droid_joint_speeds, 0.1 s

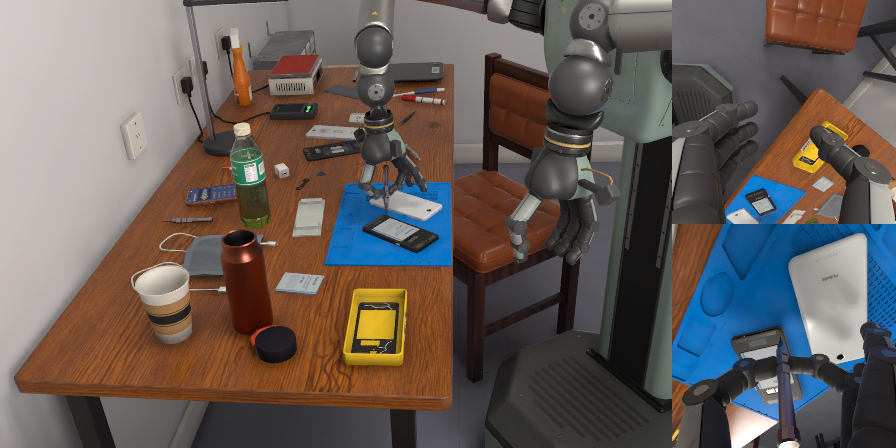R joints 108 52 -119 121 -67 5 -34, 442 -238 58, -1 9 -100, -98 -18 0, 5, tips 0 -13 129, 23 81 144, 0 10 131, -23 81 144. L joints 139 55 -126 125 -75 15 -26, 472 291 216, 18 0 -98, 98 -1 18, 52, tips 0 36 145, 23 -34 146, 0 -34 146, -23 -34 146. Torso joints 630. Base. Camera 1056 971 770, -33 -80 -49, -90 42 -8

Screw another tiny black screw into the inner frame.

[-0.09, 0.07, 0.15, 0.13, -0.06, -0.23, 1.82, 1.00, 0.000, 0.000, 0.000, 0.000, 0.000, 0.000, 0.000, 0.000, 0.000, 0.000, 0.000, 0.000, 0.00, 0.00, 0.00, 0.00, 0.00, 0.00, 0.01, 0.59, 0.000, 0.000, 0.000, 0.000, 0.000, 0.000, 0.000, 0.000, 0.000, 0.000, 0.000, 0.000, 0.002, 0.000, 0.000, 0.00]
